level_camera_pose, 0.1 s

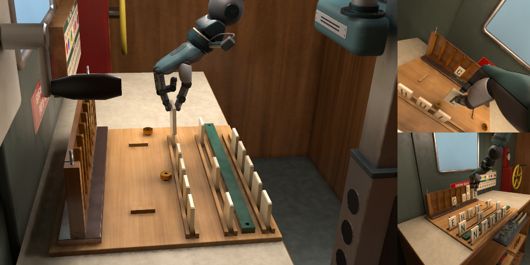R -47 407 985, 0 99 -12, -99 -1 -12, 0, tips 15 36 124, 16 54 126, 7 44 65. Base. Camera 597, 1 43 90, 100 -3 0
R488602496500599488401499488000t500500500i500500500m500500500 B500500500

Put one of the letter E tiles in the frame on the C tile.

R476595493499599488401498488000t501509497i502490496m500501497
